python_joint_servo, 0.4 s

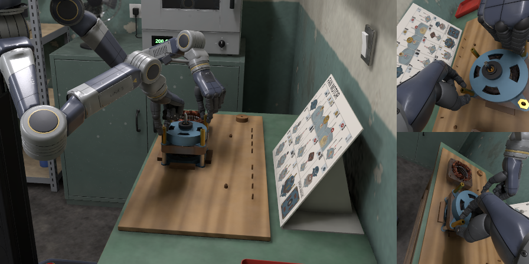R joints 45 57 -81 104 70 -69 -17, 435 -53 127, 0 0 -100, 36 93 0, 6, tips 15 32 124, 15 61 126, 7 44 66, -10 41 58, -22 40 53. L joints 21 44 -45 85 46 -81 -20, 545 56 126, 0 0 -100, -62 78 0, 7, tips 14 -31 124, 15 -61 125, 7 -44 67, -9 -40 58, -22 -40 53. Torso joints 644. Base. Camera 658 -1272 643, -9 92 -39, 99 11 2
right.servo_j([0.785, 1.000, -1.420, 1.814, 1.215, -1.208, -0.298])
right.gripper.move(0.006)
right.move_thumb(0.015, 0.032, 0.124)
right.move_index(0.015, 0.061, 0.126)
right.move_middle(0.007, 0.044, 0.066)
right.move_ring(-0.010, 0.041, 0.058)
right.move_little(-0.022, 0.040, 0.053)
left.servo_j([0.374, 0.773, -0.787, 1.484, 0.804, -1.406, -0.344])
left.gripper.move(0.007)
left.move_thumb(0.014, -0.031, 0.124)
left.move_index(0.015, -0.061, 0.125)
left.move_middle(0.007, -0.044, 0.067)
left.move_ring(-0.009, -0.040, 0.058)
left.move_little(-0.022, -0.040, 0.053)
torso.move(0.644)
base.move(0.000, 0.000, 0.000)

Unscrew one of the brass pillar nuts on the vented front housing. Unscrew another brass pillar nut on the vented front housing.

right.servo_j([0.679, 0.829, -1.444, 2.026, 0.462, -1.489, 0.733])
right.gripper.move(0.005)
right.move_thumb(0.015, 0.033, 0.124)
right.move_index(0.016, 0.061, 0.125)
right.move_middle(0.007, 0.044, 0.072)
right.move_ring(-0.010, 0.039, 0.063)
right.move_little(-0.022, 0.039, 0.059)
left.servo_j([0.261, 1.020, -0.766, 1.009, 1.288, -1.640, -1.261])
left.gripper.move(0.005)
left.move_thumb(0.015, -0.032, 0.124)
left.move_middle(0.006, -0.043, 0.074)
left.move_ring(-0.009, -0.039, 0.064)
left.move_little(-0.021, -0.039, 0.058)
